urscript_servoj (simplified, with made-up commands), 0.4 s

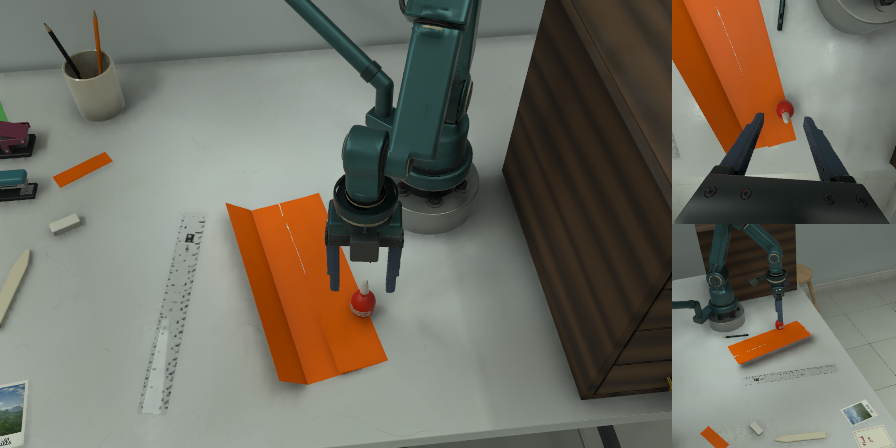R joints -23 12 123 0 45 -14, 220 47 69, 0 0 -100, -60 80 0, 58. Camera 618 336 799, -48 -40 -78, -63 78 -1
servoj([-0.3929, 0.2061, 2.1553, 0.0003, 0.7827, -0.2522])
rq_move(70)

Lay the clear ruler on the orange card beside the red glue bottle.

servoj([-0.0534, 0.1961, 1.8556, 0.0615, 1.0160, -0.6211])
